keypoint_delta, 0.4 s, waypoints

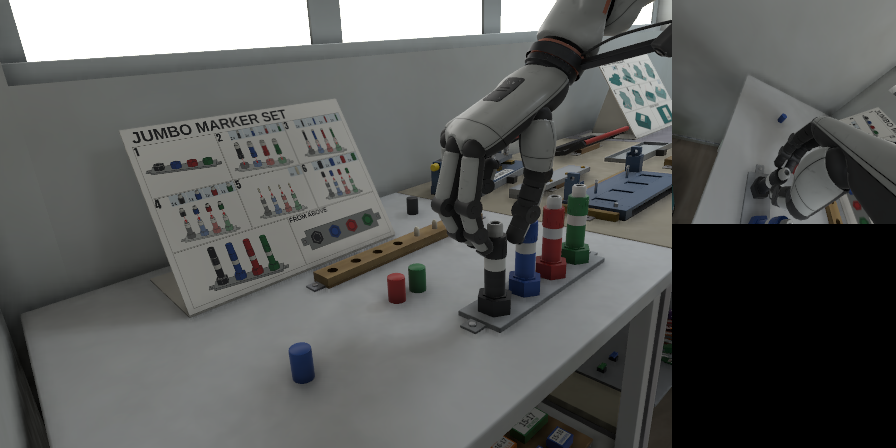R 176 205 521, -1 100 1, -97 0 -24, 29, tips 21 42 177, 34 91 178, 9 91 177, -14 57 94, -30 56 85. Base. Camera 1167, -3 32 95, 100 10 0

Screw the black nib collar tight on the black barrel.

R500501501496500502507501495t500500500i500500500m500500500r500500500l500500500 B500500500
